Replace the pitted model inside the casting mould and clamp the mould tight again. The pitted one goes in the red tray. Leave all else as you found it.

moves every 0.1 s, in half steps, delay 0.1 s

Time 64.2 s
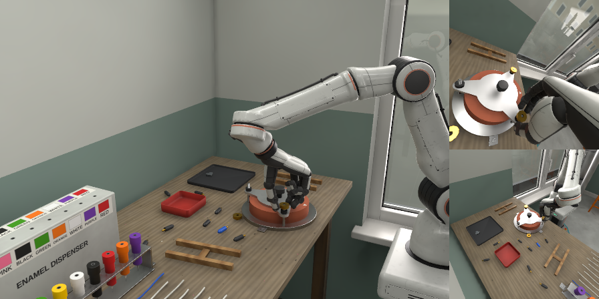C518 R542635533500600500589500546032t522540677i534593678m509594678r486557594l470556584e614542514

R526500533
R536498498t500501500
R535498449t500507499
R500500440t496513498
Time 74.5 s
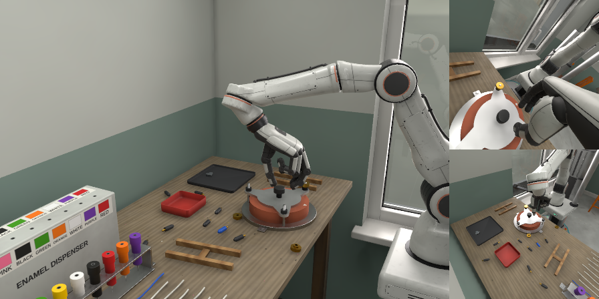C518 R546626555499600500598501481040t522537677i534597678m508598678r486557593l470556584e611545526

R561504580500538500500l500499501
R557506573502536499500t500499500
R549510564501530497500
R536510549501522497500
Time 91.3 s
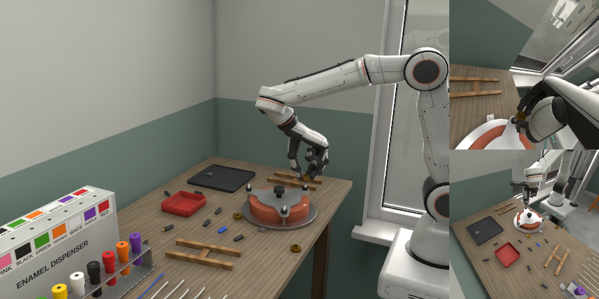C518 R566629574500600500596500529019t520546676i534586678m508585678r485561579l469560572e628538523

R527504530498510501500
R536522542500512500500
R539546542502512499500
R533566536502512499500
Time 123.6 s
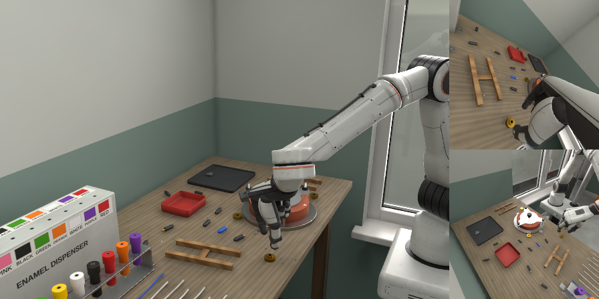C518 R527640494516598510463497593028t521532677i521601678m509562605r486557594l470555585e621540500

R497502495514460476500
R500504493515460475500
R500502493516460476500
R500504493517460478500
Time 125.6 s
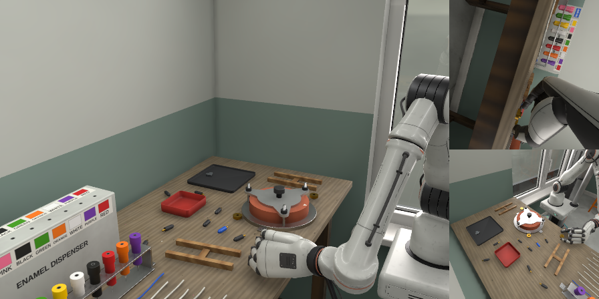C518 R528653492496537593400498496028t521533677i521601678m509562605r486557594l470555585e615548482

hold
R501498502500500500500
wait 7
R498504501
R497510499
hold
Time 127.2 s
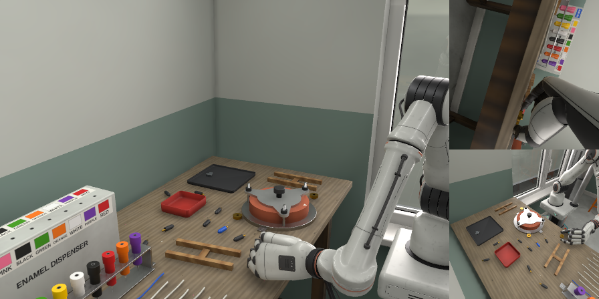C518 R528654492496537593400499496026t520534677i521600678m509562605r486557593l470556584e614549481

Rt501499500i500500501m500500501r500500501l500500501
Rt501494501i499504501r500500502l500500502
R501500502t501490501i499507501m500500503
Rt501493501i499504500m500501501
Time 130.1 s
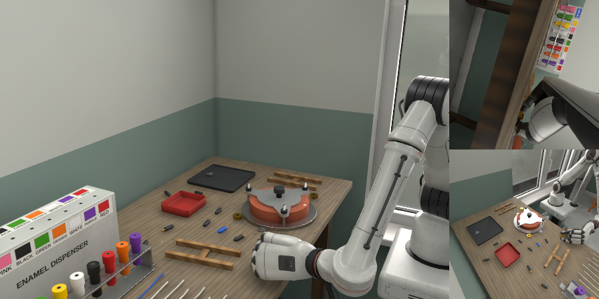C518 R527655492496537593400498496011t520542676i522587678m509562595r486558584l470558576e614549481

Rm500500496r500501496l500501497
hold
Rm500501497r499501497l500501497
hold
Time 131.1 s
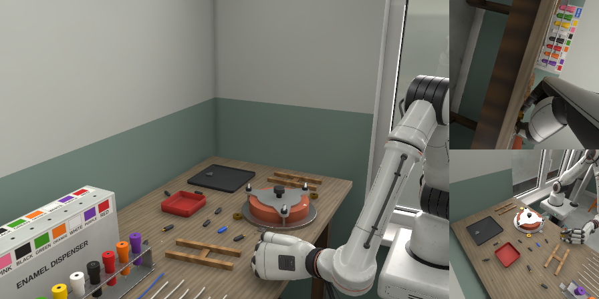C518 R527654492496542591400498496012t521542676i523587678m510564589r485560580l469559572e617546485

R499484503462500499500t501514497i501486496
R499484505461498500500t501515496
R499484505461498500500
R499488505461500500500
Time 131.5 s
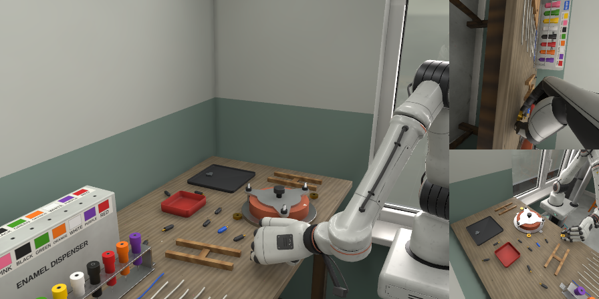C518 R527652492495565576400497496012t521542676i522587678m510564589r486561579l469559572e627539496

R499488505461500500500
R500488507459500501500
R500488507461498500500
R500492507461498500500i503484495
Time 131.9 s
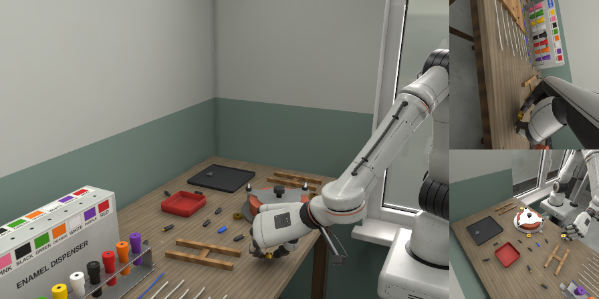C518 R527651492495584554400497497012t521542676i522587678m510564589r486561579l469559572e637536506

R501494509461500500500
R499494510460500498500
R498494508462500499500
R498494508463500501500
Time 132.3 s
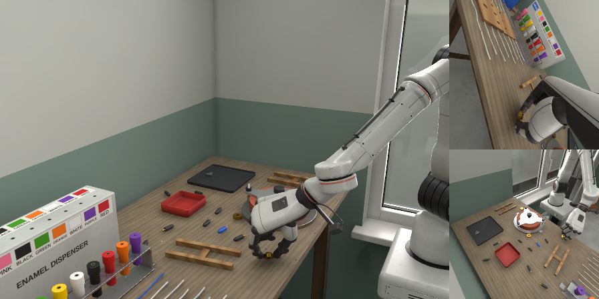C518 R526651492496596528400497497012t521542676i522587678m510564589r486561579l469559572e644534512

R500496507467500499500
R502498508471500498500
R501498506477500500500
R500498504479500500500
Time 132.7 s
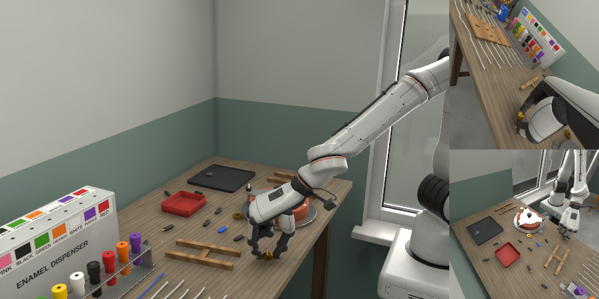C518 R526651492497600505400497497012t521542676i523587678m510564589r486561579l469559572e648534513

R500500504481500499500
R500500504481500499500
R502500503482500501500t500512497i502487496
R502500503484500500500t500513497i502485496
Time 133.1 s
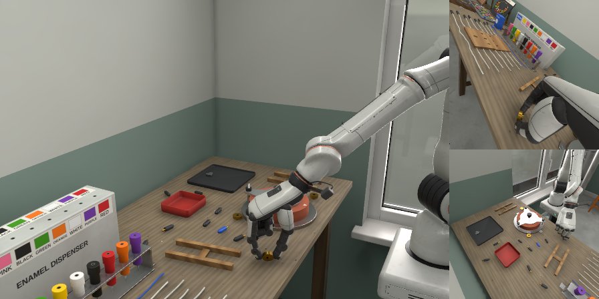C518 R525651492497600492400496498012t521542676i523587678m510564589r486561579l469559572e648534514

R502500503483500498500t500514496i502484495
R499498503481500499500t500512497i501486496
R499500503481500499500t501508498i501490497
R500500504478500501500t501510498i502489497
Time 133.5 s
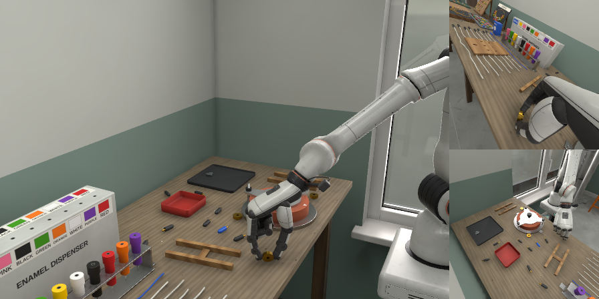C518 R525651492497598481400497498012t520542676i522587678m510564589r486561579l469559572e647534514

R499500505475500501500t501511497i502487496
R499500505472498500500t501513497i502486496
R499502505465498500500t501515496i502485495
R498502508461500500500
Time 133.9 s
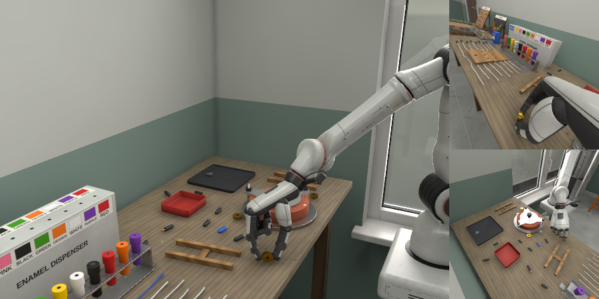C518 R525651492498593464400497498013t520542676i522587678m510564589r486561579l469559572e643534514

R498504508460500498500
R497506506461500497500
R497506506462500499500
R499504505468500500500
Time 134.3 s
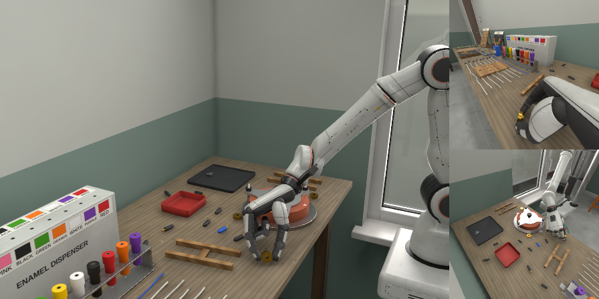C518 R524652492499577436400497498012t520542676i522587678m510564589r486561579l469559572e630537520

R502502503
R503500501495500499500
Rt502513497i502488496
Rt502508498i501492498
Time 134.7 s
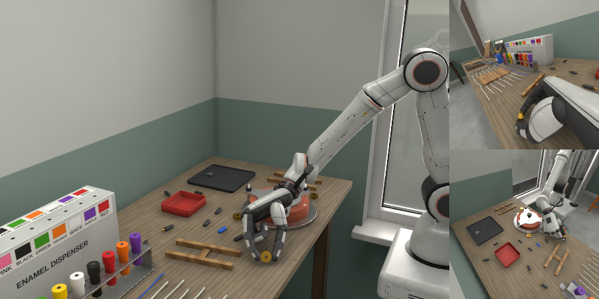C518 R524652492499569428400498499012t520542676i522587678m510564589r486561579l469559572e626538522

Rt502506499i501494499
Rm500500501r500500501l500500501
Rt501507499i501492498
Rt500507499
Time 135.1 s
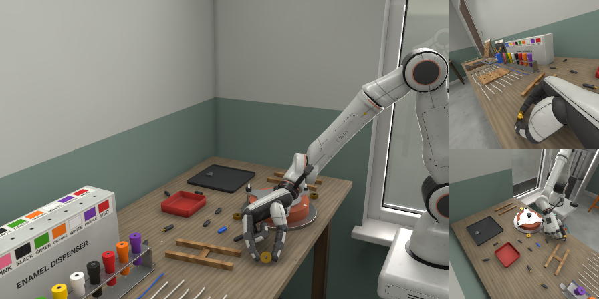C518 R524652492499569428400498499013t521541676i522588678m510564589r486561579l469559572e626538521

hold
hold
R503498501
hold
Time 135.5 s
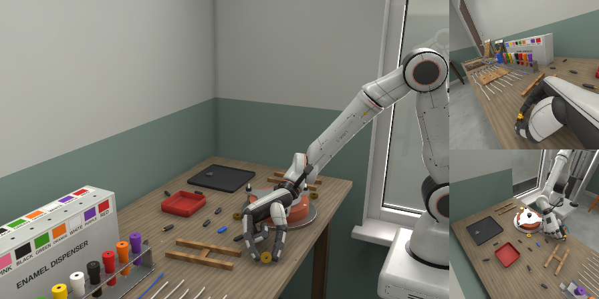C518 R524652492499569428400498499013t520541677i522587678m510564589r486561580l468560573e626538521

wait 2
R503502501
hold
R501502502
R502502503
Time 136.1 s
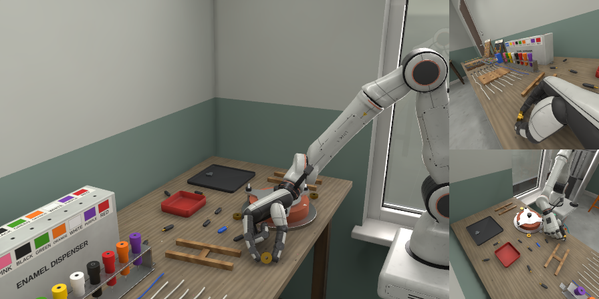C518 R524653492499569428400498499013t520541677i522587678m510564589r486561580l468560573e626538522

R502502503t500508498l501500500
R502502503t499510497i501490497
Rt499511497i502489497r500501499
R501500502t498512497i502487496
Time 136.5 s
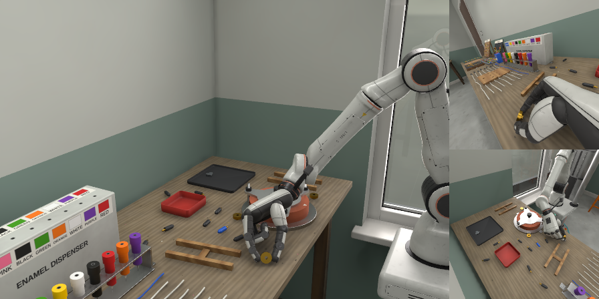C518 R524653493500569428400498499013t522542677i522587678m510564589r486561580l469560573e625538522

Rt498513497i502486496
Rt499511498i502489497
Rt500504499i501497499
Rt500499500i500501500
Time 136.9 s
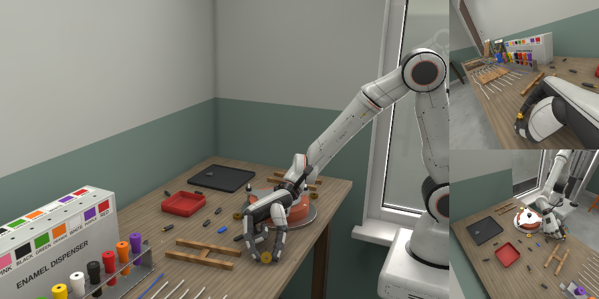C518 R524653493500569428400498499013t522542677i522587678m510564589r486561580l469560573e625538522

Rt500498500i500501500
Rt500497500i500501500
Rt499497500i499502500
Rt499494500i499507500m500499502r500499502l500499502
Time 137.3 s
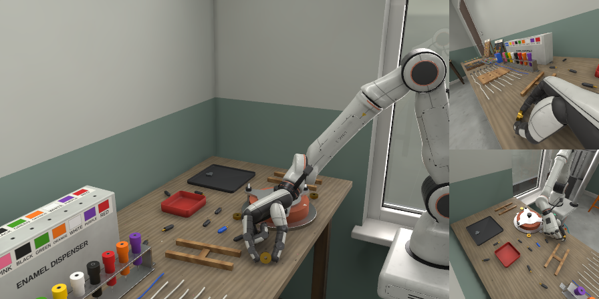C518 R524653493499569428400498499016t523540677i522590678m510564590r486561580l469560573e625538522

Rt498490500i499510500m500500503r500500505l500500504
Rt498489500i500508500m500499506r500499506l500498505
Rt498491500i500504500m499498511r500499504l501497508
Rt498494500m499498511r500496506
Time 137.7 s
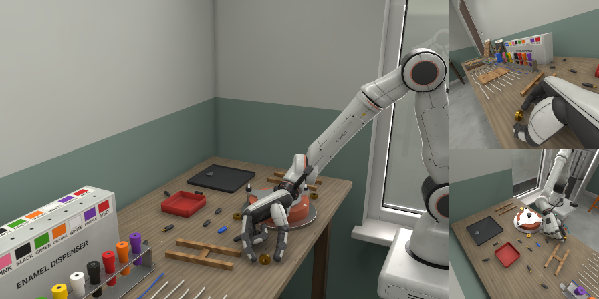C518 R524653493499569428400498499029t522531676i521599678m510563594r486560585l468558577e625538522

Rt498496500m500498506r500497505l501499503
Rm500500503r500497505l501500503
Rt498498500m500501503r500500503
Rr500500503
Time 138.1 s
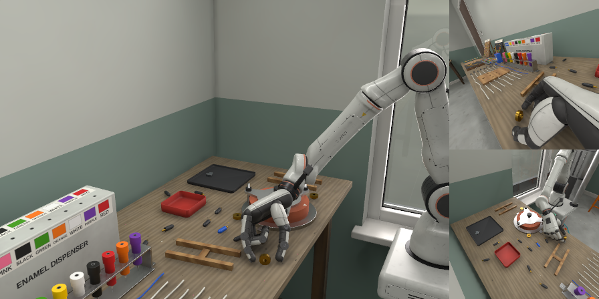C518 R524653493500569428400498499030t522529676i522600678m509561603r486556591l470556583e625538522

Rt497499501
Rt497500501l500499501
hold
Rt497501500
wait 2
Rt497501500
hold
Rt496502500
hold
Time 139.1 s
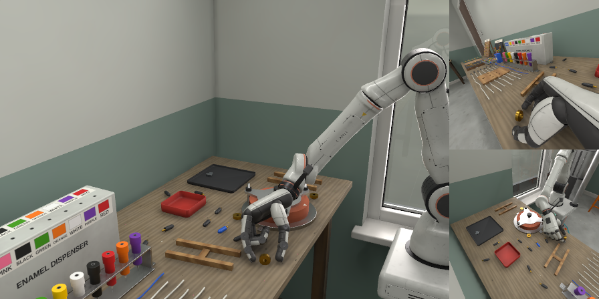C518 R524653493500569428400498499030t522530677i522600678m509562605r486557594l469555585e625538522

R501500497504500502500
R502494483515500503500t496502499
R501488467529500502500t496503499
R501484455537500504500
R505482458537500504500t500501500
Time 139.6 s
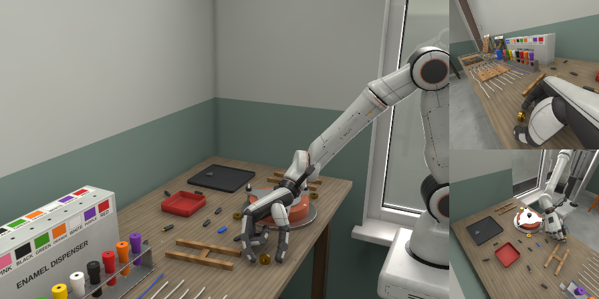C518 R524652489500579439400498498027t518532676i522600678m509562605r486557594l469555585e634536517

R518482471532500502500t503501500
R529486483525500504500
R538492494520500502500
R538496498515500503500
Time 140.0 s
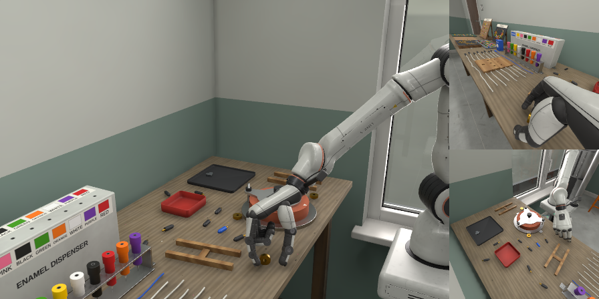C518 R528650484498590457400496498026t521533676i522600678m509562605r486557594l469555585e648534514

R525498506
R510500513503498498500
R500500516501498497500
R498498517
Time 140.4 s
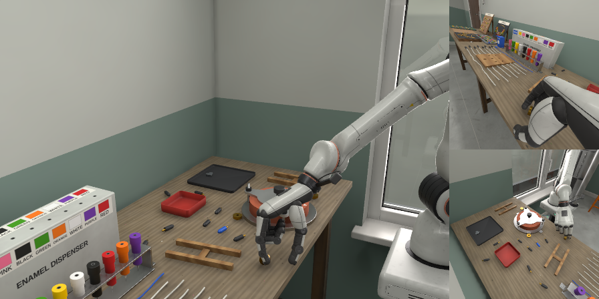C518 R533650486498593463400496498026t521533676i522600678m509562605r486557594l469555585e651534514

R500500516
R500500516
R500496516
R501492513504500500500
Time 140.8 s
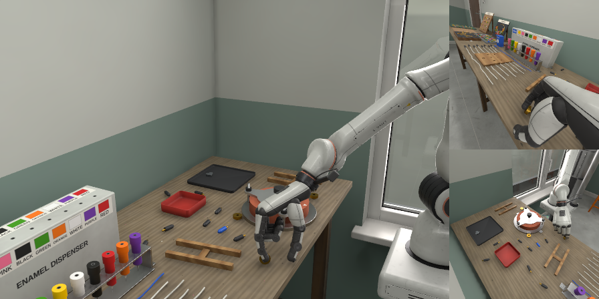C518 R532650489498593462400496497026t521533676i522600678m509562605r486557594l469555585e651534514

R502480503512500500500
R502466496519500501500
R501458495522500501500
R500460493520500502500
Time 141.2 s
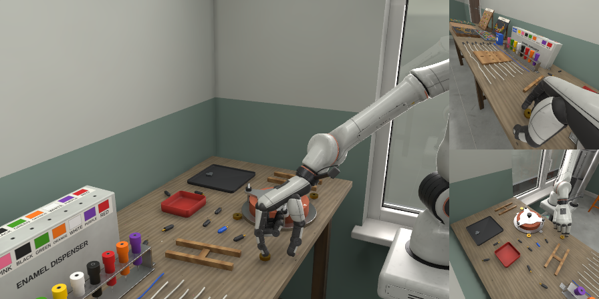C518 R533645490498596471400497497026t521533676i522600678m509562605r486557594l469555585e657534514

R500474496514500501500
hold
hold
hold
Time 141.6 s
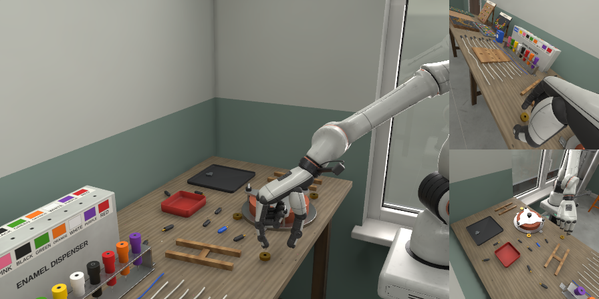C518 R532640490497598480400496497026t521533676i522600678m509562605r486557594l469555585e660535514

hold
Ri500501500
Rt500492502i499510502
Rt500475503i499527502
Rt501461501i500536500
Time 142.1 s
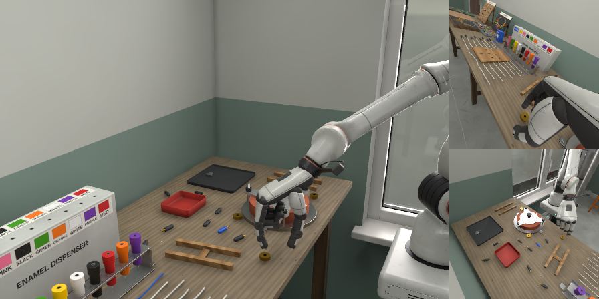C518 R532641490497598479400496497041t521525678i521612681m509562605r486557594l469555585e660535514

Rt501463498i501533497
Rt501474496i501523496
Rt500488497
hold
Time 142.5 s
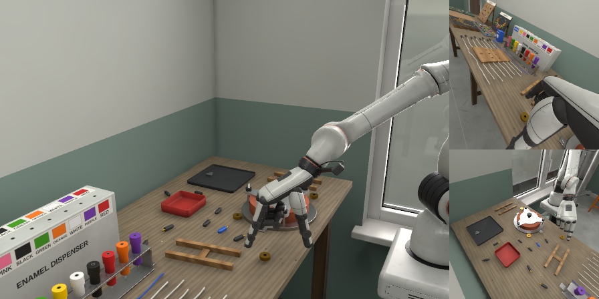C518 R532641490497598479400496497097t522486676i522646677m509562605r486557594l469555585e660535514

hold
hold
R501490502t500505501i500495501
R501480502t500511501i500489501
R501478502t500515501i500489500
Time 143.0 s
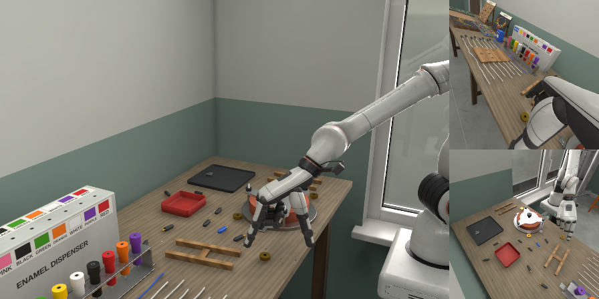C518 R532640490497598479400496497096t521486676i522644678m509562605r486557594l469555585e660535514

R504482502t500513500i500492499
R503486505t500512500i500492499
R502488508500498500500t500512500i500488500
R504490511500496500500t500513500i500488500
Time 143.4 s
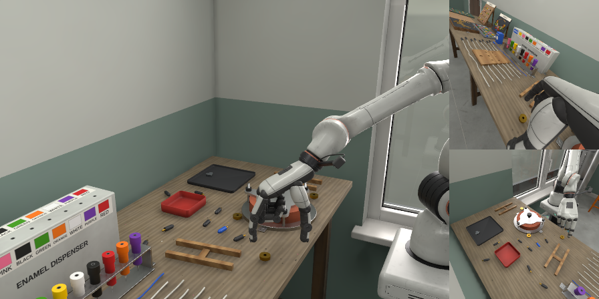C518 R533636490497598479400496497072t522503677i522631678m509562605r486557594l469555585e662535515

R506490518503496501500t500511500i500488500
R507490524503496501500t500510499i500488494
R507490528503494501500t500509494i500488488
R509490534504494500500t500510487i501488481
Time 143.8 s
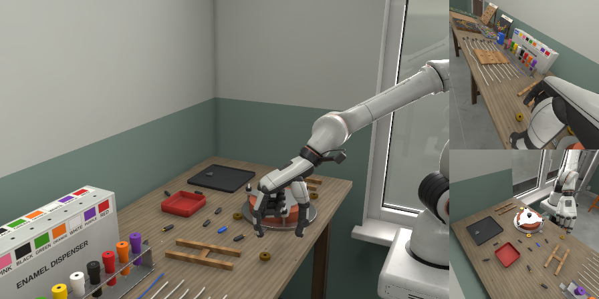C518 R534634493497598481400496494050t522517676i522614677m509562605r486557594l469555585e664535514

R512492537504492500500t501508485i502489484
R513494541505492501500t500503491i502490491
R513496541505492501500t501505489i501490497
R513496541505492501500t501509493i500494500
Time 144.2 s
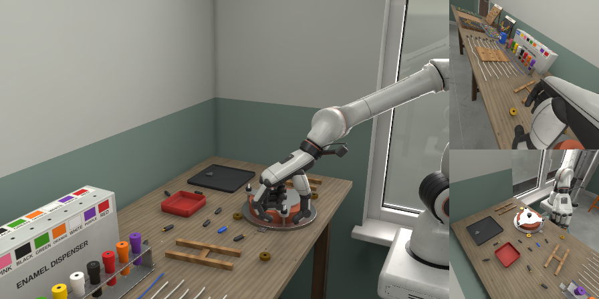C518 R536633503497599484401495488030t522528662i524597657m509562605r486557594l469555585e666535512

R513496541505492501500t502512494i501495500
R513496541505492501500t501509499i500496500
R513498541505492501500t501506500
R514498543505492501500t500502500i500498500
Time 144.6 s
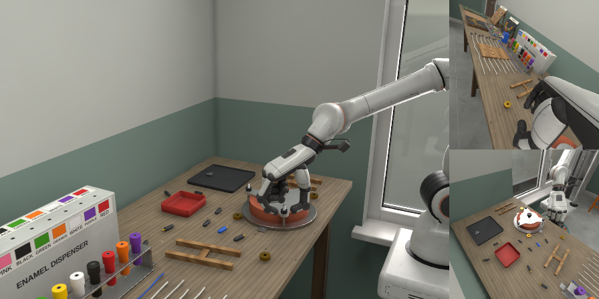C518 R539632512496599488402494481015t524540655i525591657m509562605r486557594l469555585e667536510

R513498541506492499500t500501500
R513500541506492499500t500502500
R511500542505492501500t500500499i500497499l501500499
R512502540505492501500t501505497i501493497m500500497r500501497l501501497
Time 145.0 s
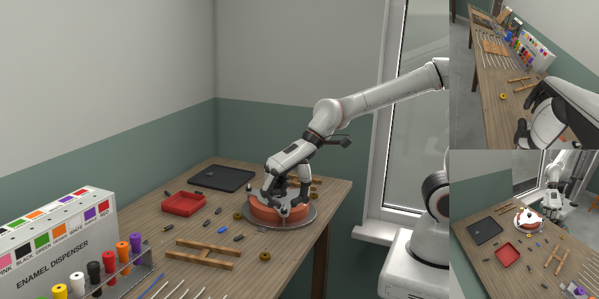C518 R541632521496600492403494475012t524542655i525590657m509562605r486557594l469555585e666536508

R512502537505492501500t500501499i500498499m499500500r500501500l501500500
R510502533505492501500t500501501i500502501m500500501r500500501l500500501
R509502532503494501500
R509504527503496501500
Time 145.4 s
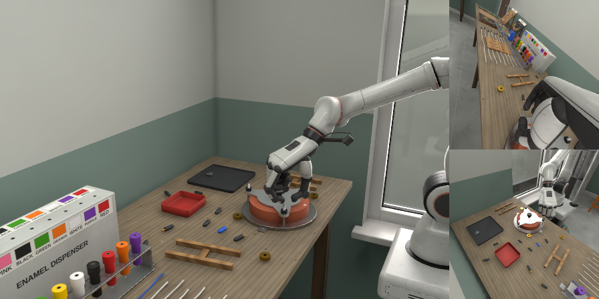C518 R543632529495600495405494469010t524544654i525588656m509562605r486557593l470555585e664535508

R508504525503496501500
R508504521503496501500
R507504519503496501500
R505506513503496501500
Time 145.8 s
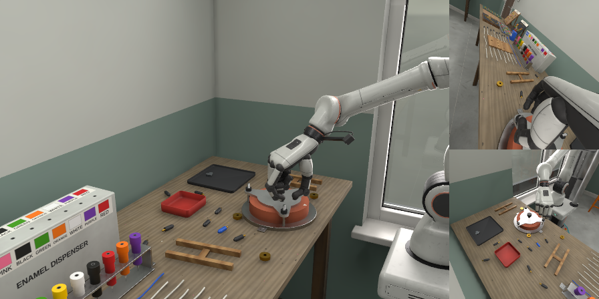C518 R545633534494600497406493466010t524544655i525589657m509562606r486557594l470555585e663535507

R504506511
R502506508
R502504503
R501502502
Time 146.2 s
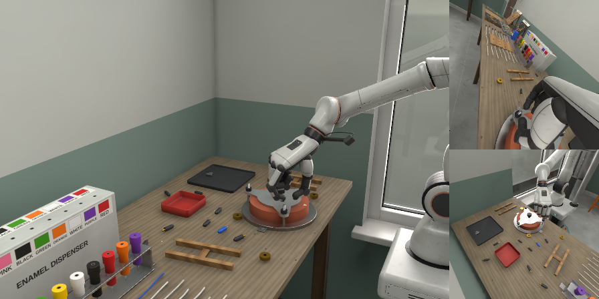C518 R545635536494600497407493464010t524544655i525589657m509562606r486557594l470555585e662535508

hold
hold
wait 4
R490512492
R481524483
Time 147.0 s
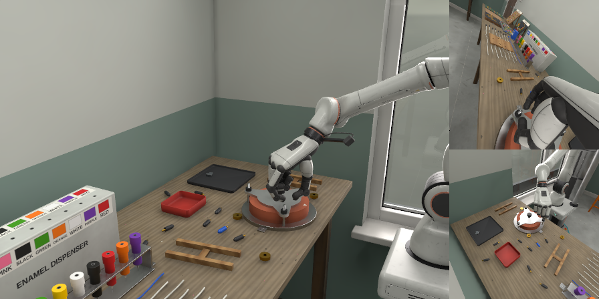C518 R545636535494600497407493465010t524544655i525589657m509562606r486557594l470555585e661535508

R483534487
R494534497
R500522500
R503508501501500502500
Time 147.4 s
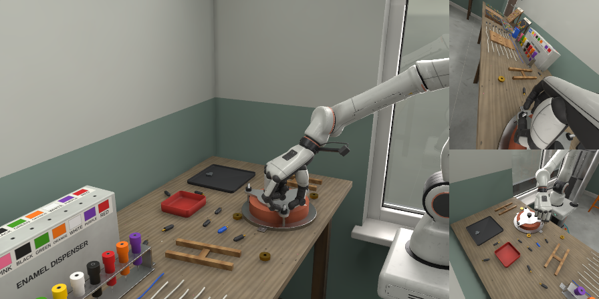C518 R542643534495600497407494465010t524544655i525589657m509562606r486557594l470555585e657534511

hold
hold
Rt500503500i500497500
Rt500505500i500495500
Rt500505500i500494500
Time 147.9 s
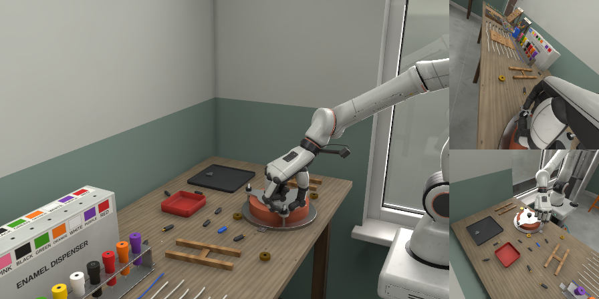C518 R542643534494600498407494464008t524545655i525588657m509562606r486557594l470555585e658534510

Ri501494500
Rt500502500i501494500
Rt500498500i500499500
Rt501503498i501495497m500500498r500500499l500500498
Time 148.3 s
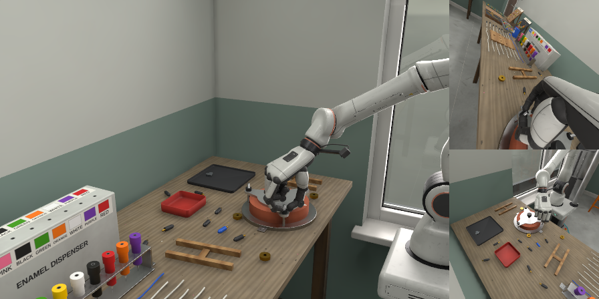C518 R542643534494600498407494464003t524549655i526583658m509562606r486557594l470555585e658534510

Rt501508496i502490494m500499495r500500496l501500496
Rt501512494i502486492l501501496
Rm500500495r500500496l501501496
Rt501513494i503485492m500500495r500500496l501501496
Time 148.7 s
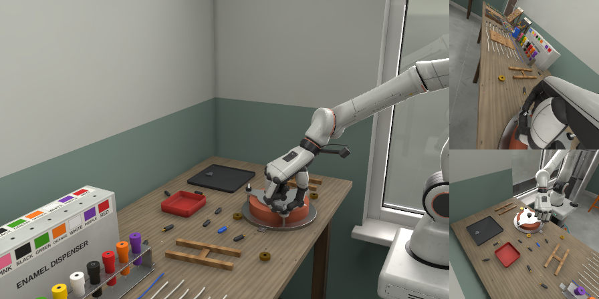C518 R542643534494600498407494464002t525549654i525583658m509561601r486557590l470556581e657534510

Rr500500496
Rm500500496r499501496l500501497
Rm500500496r499501496l500501497
hold
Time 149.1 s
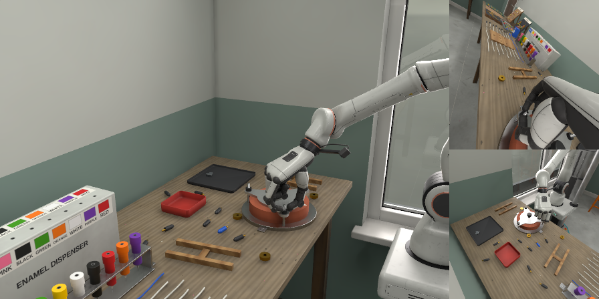C518 R542643534494600498407494464002t525549654i526583658m509561596r486557585l470557577e657534510

Rm500500496r500501496l500501497
hold
Rm500501497l500501498
Rm500502498r500502498l500501498
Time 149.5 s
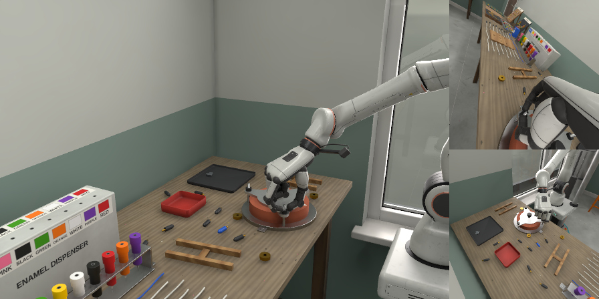C518 R542643534494600498407494464002t525549654i526583658m509562591r486558581l469559573e657534510

hold
R503494501
R503490501r499502499
R502484499
R502480499
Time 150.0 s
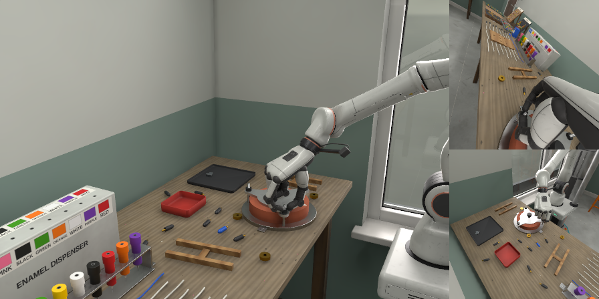C518 R542642534494600498407494464003t525549655i526583658m509563589r486560579l469559572e658535510

R501476502
R501476502t501512495i502486493m500501499
R501474502t501511495i502487493
R502478499t500507497i501491495
